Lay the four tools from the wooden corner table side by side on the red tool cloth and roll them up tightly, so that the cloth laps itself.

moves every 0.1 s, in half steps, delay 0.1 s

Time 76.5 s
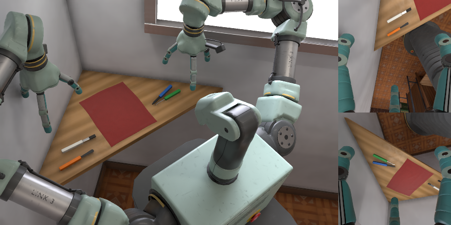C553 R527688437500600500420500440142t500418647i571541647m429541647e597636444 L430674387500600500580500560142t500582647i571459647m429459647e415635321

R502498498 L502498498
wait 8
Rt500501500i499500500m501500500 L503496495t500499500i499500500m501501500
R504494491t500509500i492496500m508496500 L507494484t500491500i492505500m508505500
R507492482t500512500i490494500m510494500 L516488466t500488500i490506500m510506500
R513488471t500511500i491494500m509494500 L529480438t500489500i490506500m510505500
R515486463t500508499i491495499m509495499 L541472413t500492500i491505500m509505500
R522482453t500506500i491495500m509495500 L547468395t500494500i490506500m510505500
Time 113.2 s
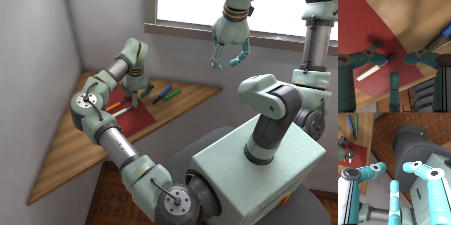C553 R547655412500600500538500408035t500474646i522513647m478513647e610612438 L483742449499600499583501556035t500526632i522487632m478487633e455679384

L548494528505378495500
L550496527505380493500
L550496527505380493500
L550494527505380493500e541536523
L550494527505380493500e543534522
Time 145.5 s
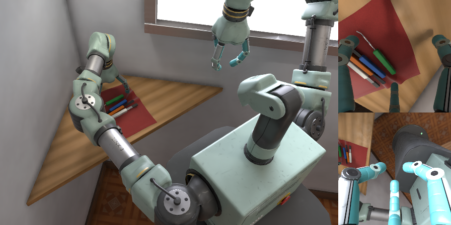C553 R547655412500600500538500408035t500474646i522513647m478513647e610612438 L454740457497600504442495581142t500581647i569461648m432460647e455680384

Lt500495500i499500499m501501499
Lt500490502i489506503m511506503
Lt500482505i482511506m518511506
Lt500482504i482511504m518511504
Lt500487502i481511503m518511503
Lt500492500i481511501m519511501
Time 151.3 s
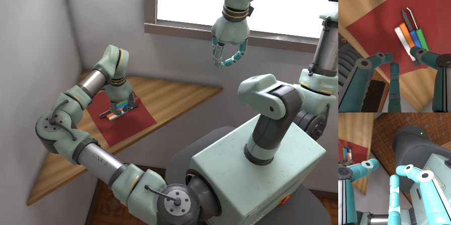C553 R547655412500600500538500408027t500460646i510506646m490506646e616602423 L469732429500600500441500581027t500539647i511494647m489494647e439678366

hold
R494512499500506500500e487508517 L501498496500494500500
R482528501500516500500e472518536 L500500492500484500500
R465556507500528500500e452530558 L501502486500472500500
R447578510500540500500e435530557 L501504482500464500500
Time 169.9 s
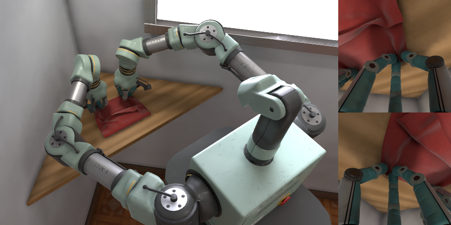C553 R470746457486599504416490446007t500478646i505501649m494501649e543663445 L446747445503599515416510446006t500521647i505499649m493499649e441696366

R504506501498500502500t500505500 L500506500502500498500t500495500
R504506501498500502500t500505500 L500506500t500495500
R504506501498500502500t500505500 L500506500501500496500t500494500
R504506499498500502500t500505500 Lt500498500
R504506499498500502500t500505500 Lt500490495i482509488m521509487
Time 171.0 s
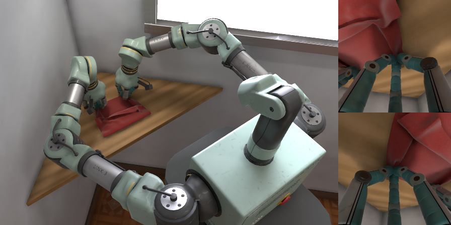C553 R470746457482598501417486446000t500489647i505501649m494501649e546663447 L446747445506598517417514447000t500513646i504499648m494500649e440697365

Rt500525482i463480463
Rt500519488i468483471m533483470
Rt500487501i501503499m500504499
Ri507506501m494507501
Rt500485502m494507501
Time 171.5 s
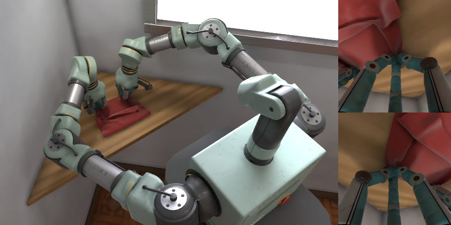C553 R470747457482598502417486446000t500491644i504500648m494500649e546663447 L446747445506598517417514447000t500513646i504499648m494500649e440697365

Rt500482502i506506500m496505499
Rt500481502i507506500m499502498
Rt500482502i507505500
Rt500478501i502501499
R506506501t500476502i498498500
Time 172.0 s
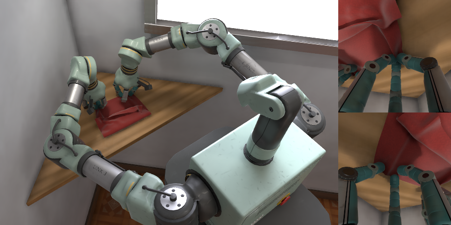C553 R469746457482598502417486446022t500470645i512508647m490506647e546663447 L446747445506598517417515447000t500513646i504499648m494500649e440697365

Rt500474501
Rt500476501
Rt500481502
Rt500489504
hold
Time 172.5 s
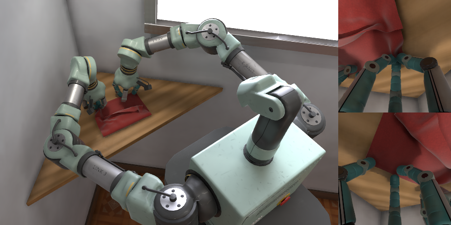C553 R469746457482598502417486446031t500454645i511506647m490506647e545663447 L446747445506598517417515447000t500513646i504499648m494500649e440697365

hold
R507508503
R507502503
R507494503
R507488503
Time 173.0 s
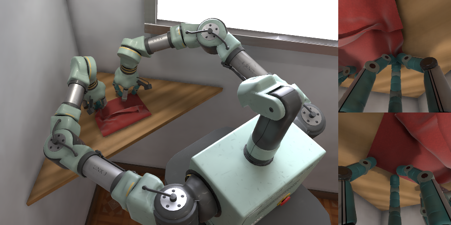C553 R469745457483599502417487446030t500454648i511506647m490506647e545662447 L446747445507598517417515447000t500513646i504499648m494500649e440697365

R507488503t500491501
hold
hold
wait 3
R502498498502500498500
R502502498506500489500
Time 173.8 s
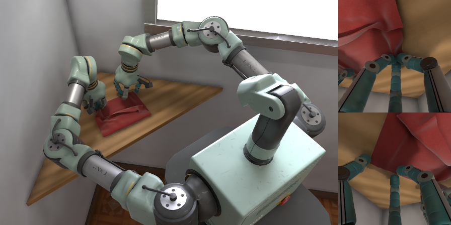C553 R470744457482598501417486446037t500444649i511506647m490506647e546661447 L446747445506598517417514447000t500513646i504499648m494500649e440697365

R500506498509500484500
R498510498508500486500
R500512498
R502510500
R502508500
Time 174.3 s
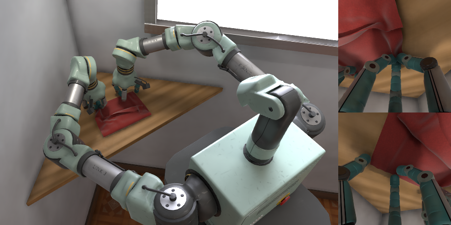C553 R469746457491599506416495446037t500445649i511506647m490506647e541663443 L446747445506598517417515447000t500513646i504499648m494500649e440697365

R502506500t500499500
Rt500498500
R504504499500498502500
hold
hold
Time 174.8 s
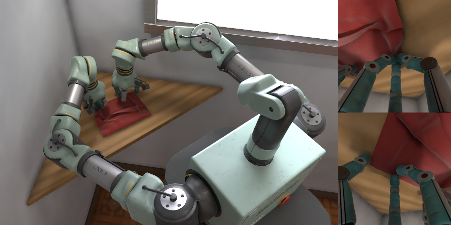C553 R469746457491599507416496446037t500444649i511506647m490506647e540663443 L446747445506598517417515447000t500513646i504499648m494500649e440697365

hold
R502504502
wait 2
Rt500499499i498499500m501499500
R504504499497500505500t500502498i495497500m504497500
hold
Rt500504499i495497500m505497500
R502502498497500505500t500505499i496498499
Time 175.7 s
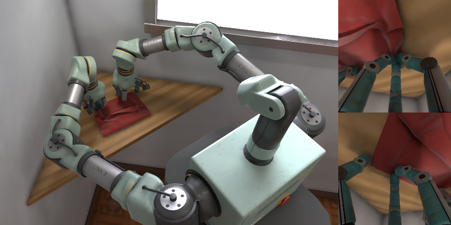C553 R470746457490599506416495446032t500445647i507504647m493504647e541663443 L446747445506598517417515447000t500513646i504499648m494500649e440697365

R502502498i494496499m506497500
R502502498497500505500t500505500i493497499m507497499
R504502497497500505500t500505500
R504504499t500505500i494498498
R504504499497500505500t500505500
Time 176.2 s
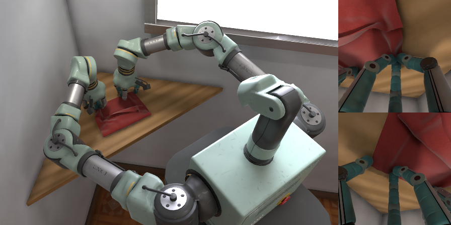C553 R469746457488599505416493446026t500450646i506502649m494501649e542663444 L446747445506598517417514447000t500513646i504499648m494500649e440697365

Rt500505500
Rt500505500
R502506498496500503500
R502506498497500505500t500505500
hold
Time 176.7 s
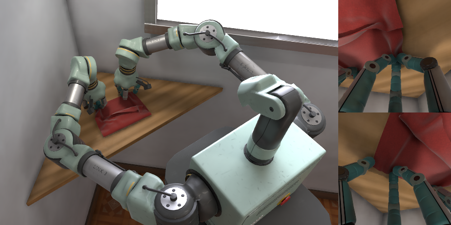C553 R470746458487599504416491446024t500453646i506501649m494501649e543663445 L446747445506598517417514447000t500513646i504499648m494500649e440697365

R502506498497498505500
R499506496497498505500t500501500i493498497
R499506496495500505500t500512498i480491487m520491487
Rt500524495i468484474m532484474
R502506498495500505500t500531491i462481463m539481463
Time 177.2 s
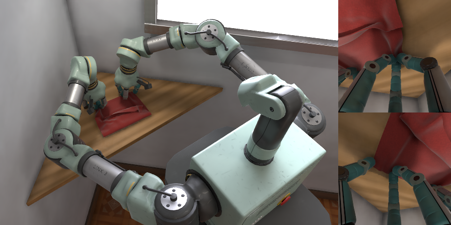C553 R470746458485599503416489446022t500455646i505500649m494499649e544663446 L446747445506598517417514447000t500513646i504499648m494500649e440697365

Rt500523492m538486465
R504500499499500504500t500514495i463491467m537491467
hold
hold
hold
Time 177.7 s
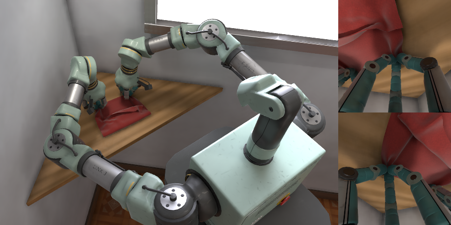C553 R470747457483598501417486446013t500476642i504491646m495491646e546664447 L446747445506598517417514447000t500513646i504499648m494500649e440697365

R504496497500500498500 L501500496498500500500
R506492497499500496500 L503494493494500503500
R509488494500500492500t500513494 L508482486487500507500
R512482490499498486500 L512470479479500508500
R515478481499498482500t500508497i469493475m532493475 L521460472477500508500
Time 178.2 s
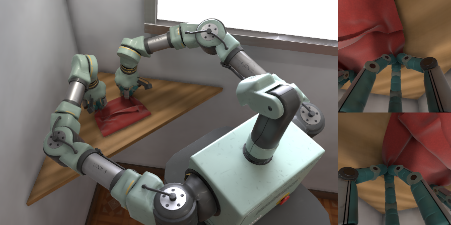C553 R470746457486599501416489446013t500477642i504491646m495491646e545663447 L446746443504599512416510446000t500513646i504499648m494500649e440695365

R516476477499498482500t500501500i475496484m526497484 L524458465479500508500t500479487i468517472m534516471
R520474474499500484500t500498501i479499488m522499488 L527460460485500507500t500485492i475513481m527512480
R521474470499500486500 L530464456t500488494i479510486m523510485
R524476465500500490500 L532470451
R526478463 L533478449
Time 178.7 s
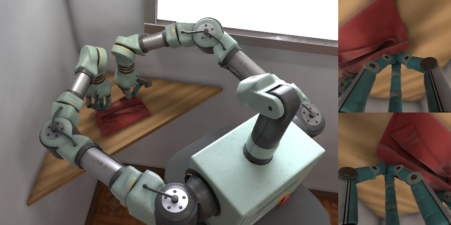C553 R475741451499600500416499446014t500475643i505492646m495491646e542658442 L452737434500600500416500446000t500514646i504499648m494500649e438686365

R527484460t500503499i475496484m525497484 L535492449i479511485
R527490460t500496503i495508500m505509500 L534504453
R521498472t500497504 L524508467
Rt500498503i498509500m502510500
Rt500502501
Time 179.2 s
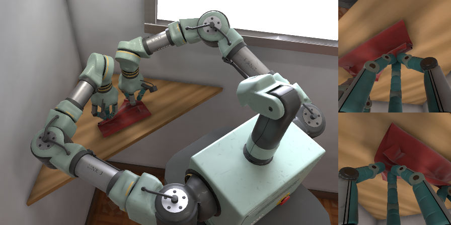C553 R479739444500600500416500446011t500472646i506499648m494499648e544653443 L458737425500600500416500446000t500514646i504499648m494500649e435688360

R504498499t500504500m503502498
Rt500505500
Rt500505500
Rt500505501
Rt500505501
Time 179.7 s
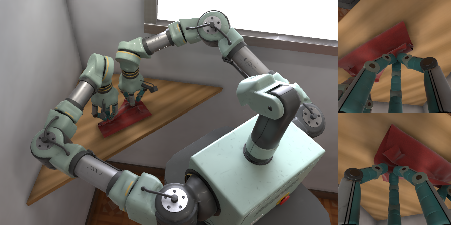C553 R479739444500600500416500446007t500479647i506502648m493502648e545653443 L458737425500600500416500446000t500514646i504499648m494500649e435688360

Rt500505500
Rt500506500
Rt500506500
Rt500506500
R502496500t500506500 L500496502
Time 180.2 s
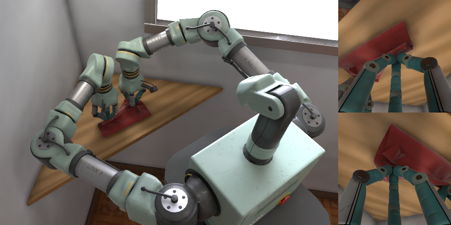C553 R479739444500600500416500446002t500487647i506502648m493502648e545653443 L458737425500600500416500446000t500514646i504499648m494500649e435688360

R497494507t500506500 L496492511
R492490514t500507499 L488488523
R488488523t500505497i493496496m508497496 L478490537
R485490527502500502500t500504497i493496496 L472496546
R483494528505500503500t500504497 L471508550
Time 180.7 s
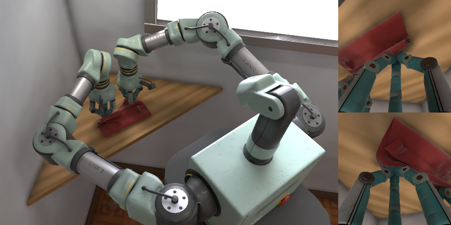C553 R477738447500600500416500446000t500492647i506503648m494503648e544653443 L455736430500600499416500446000t500514646i504499648m494500649e436687362

R483500528i493496496 L472518548504500499500
R485504527507500505500 L476528543510500498500i478511485m524510484
R486510525507500505500m507496496 L477532539514500497500t500485492i476512482m526511481
R486512523509500506500i494496496 L480530532519500494500t500487493i479511485m523510484
R486512521509500506500m506496496 L482526526519500494500
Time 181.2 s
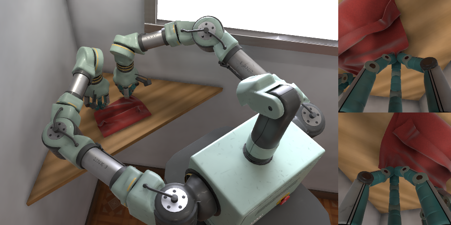C553 R473739453497600504416500446000t500492647i506503648m494503648e541656441 L448742440502600505416504446000t500514646i504499648m494500649e440689368

R489508518507500505500m506497496 L487520519519498494500
R492506514505500503500 L494514511513498495500
L499506506507500497500
hold
L502498500
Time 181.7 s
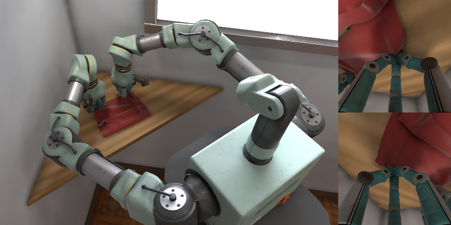C553 R470741457495600508416500446000t500492647i506503647m494503647e539659441 L446746444506599515417513446000t500514646i504499648m494500649e440695365

hold
Ri495497497
Rm506497497
Rt500499499i500500498m501500498
Rt500491498i505503499m495503499
Rt500490498
Rt500487499
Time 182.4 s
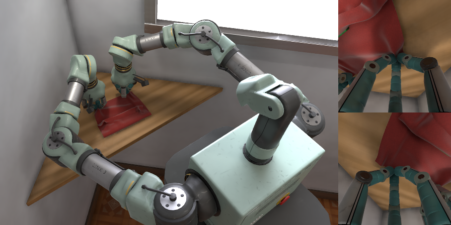C553 R470741457495599508416500446005t500487645i508504646m492504646e539659441 L446746444506599515417513447000t500514646i504499648m494500649e440695365

Rt500483501
Rt500481501i500501500m500501500
Rt500485501i499500500
hold
hold
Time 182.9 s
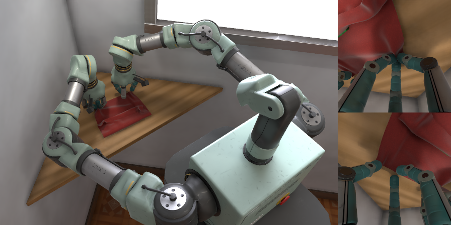C553 R470741457495599508416500446025t500464646i511506646m489506646e540659441 L446746444506599515417513447000t500514646i504499648m494500649e440695365

hold
hold
R502506500499500506500
R502516500497500515500
R500524498497500515500
R500524498
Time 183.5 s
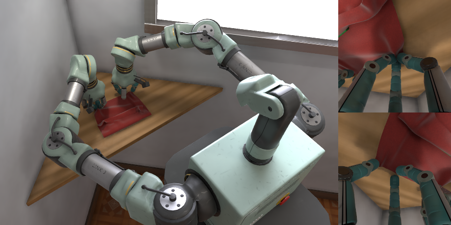C553 R469743457490599507416495446026t500461646i510506646m489506646e541660442 L446746444506599515417513447000t500514646i504499648m494500649e440695365

R500520498
R500514498
R500508498
R502508498
R504506499
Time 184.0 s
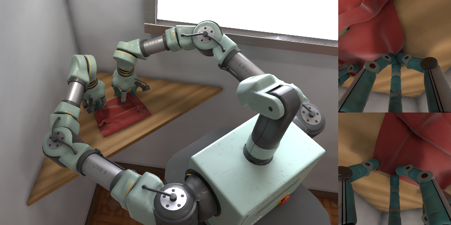C553 R469747457488599507416494446026t500460646i510506646m489506646e542663444 L446746444506599516417513447000t500514646i504499648m494500649e440695365

hold
hold
R502504498
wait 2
Ri499499500m501499500
R504504499497500505500t500504501i496498500m504498500
hold
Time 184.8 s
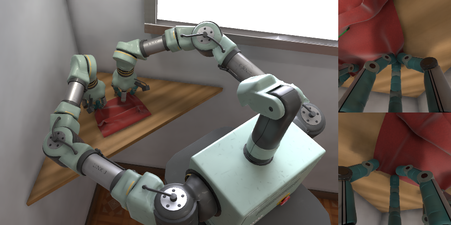C553 R469747457488599508416494446025t500461646i510505647m490506646e541663443 L446746444506599515417513447000t500514646i504499648m494500649e440695365

R504504499497500505500i496498500m504498500
R502506498497498505500t500504500i496497500m504498500
Rt500504500i495497500m504497500
R503506495497500505500t500504500i494497499m505497499
R503506495497500505500t500504501i494497499m506497499
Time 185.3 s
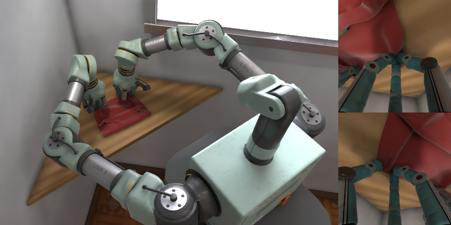C553 R469746457486599506416491446015t500467646i506502648m493503648e543663445 L446746444506599515417513447000t500514646i504499648m494500649e440695365

R503506495495500505500m507497499
Rt500503500
R504506497t500504501
R504506497497500505500t500504500m507499497
Rt500504501
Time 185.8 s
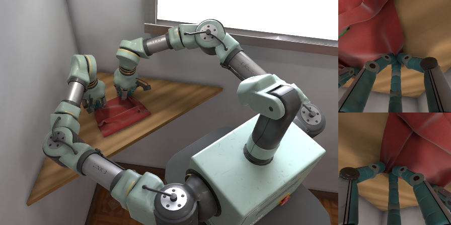C553 R469746457483598505417488446009t500474646i505500649m493501650e544663446 L446746444506599515417513447000t500514646i504499648m494500649e440695365

R504506497497500505500t500504501
Rt500504501
R504506497496500503500t500504500
Rt500505500
R506506497496500503500t500505500
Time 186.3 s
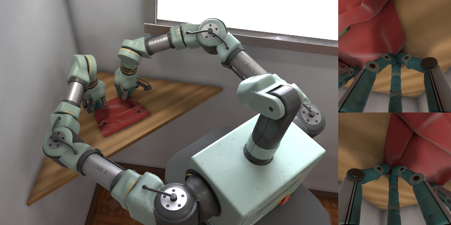C553 R469746457481598503417486446005t500481646i505500649m494501649e545663447 L446746444506599515417513447000t500514646i504499648m494500649e440695365

Rt500504500
R506506497498500502500t500504500
R504506497498500502500t500505500i495500498
hold
Rt500510495i482492489m520491488
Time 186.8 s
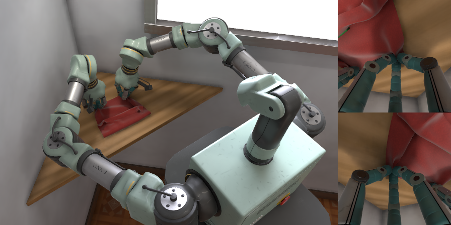C553 R469746457479598502417484447002t500486647i505501649m493502650e547663448 L446746444506599515417513447000t500514646i504499648m494500649e440695365

Rt500520488i470484476m531483475
Rt500527481i462479462m540479461
Rt500527482m539479462
Ri463480463
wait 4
R506500497500498498500 L505494495498500502500
R507496495499498496500 L506488489493500503500
R510490490500498488500 L512478479483500507500
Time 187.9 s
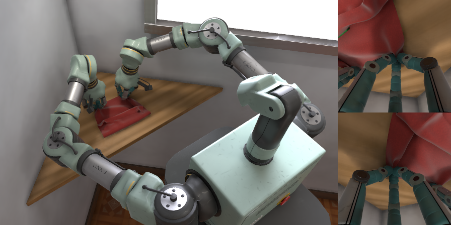C553 R469746457480598502417484446000t500487646i504501648m494501649e547663448 L446746444505599515416513446000t500514646i504499648m494500649e440695365

R514482485498498480500 L520468474477500508500
R516474477499498472500 L526462467479500508500
R519470472499498472500t500522487i468483472m534483471 L529460460485500507500
R522466463498500480500t500516491i475487480m527486479 L530464454
R527466458498500488500t500512494i479489485m523489484 L531470449496500501500
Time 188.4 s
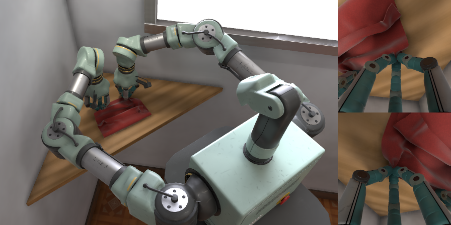C553 R472743454495600500416496445000t500487646i504501648m494501649e541661443 L450740438500600502416501445000t500514646i504499648m494500649e440688367

R534472453 L533482449
R537482450 L535494449
R535494451 L535508451
R534506453 L532518455
R527514458 L524524463
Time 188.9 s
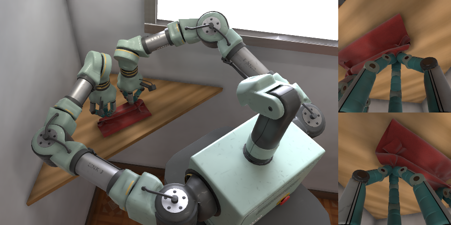C553 R478738444500600500416500445000t500487646i504501649m494501649e544653443 L457737427500600501416500446000t500514646i504499648m494500649e435687360

R522518467 L519524472
R516516479 L515518481
R512512488 L512512486
R509506492 L507506493
hold
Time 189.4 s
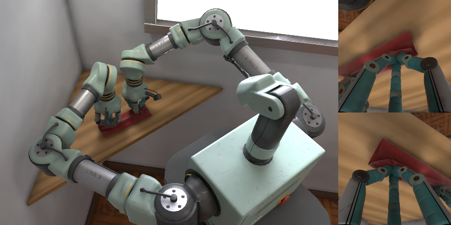C553 R482742437500600500416500445000t500487646i504501649m494501649e546652444 L460742421500600500416500445000t500514646i504499648m494500649e434692356

hold
hold
hold
Rt500512494i480490486m522489485 Lt500488494i480510486m522509485
R504498501t500505496i491496492m511496491 L502496498t500495496i491503492m511502491
R506498501t500494499i508506497m493506496 Lt500506500i509493498m493492497
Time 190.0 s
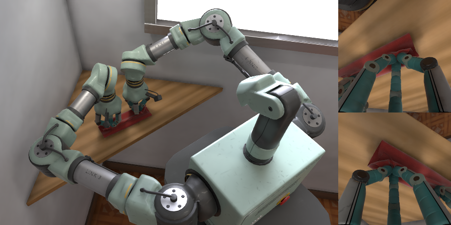C553 R483743437500600500416500445000t500487646i504501649m494501649e546652444 L461742421500600500416500445000t500514646i504499648m494500649e434692356

Rt500487500i518512498m483512498 L499496496t500512501i518488499m483487499
R506498501t500486501i519513499m482512499 Lt500514502i520488500m482487499
Rt500492501i513508501m487508501 L499498496t500508501i513492501m488492501
R507498503m495503501 L500498498i505497500m495497500
R507498503 L497498496
